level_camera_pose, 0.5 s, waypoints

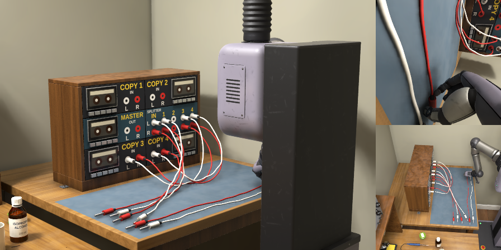R 259 523 1757, 50 73 46, -68 0 74, 14, tips 12 21 104, 12 58 105, 6 37 63, -8 34 55. Base. Camera 1334, 0 19 98, 100 0 0
R565631689550573546432500574014t500500500i500500500m500500500r500500500 B500500500

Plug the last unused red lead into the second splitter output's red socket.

R565631689550573546432500574000t501505500i501495500m500500499
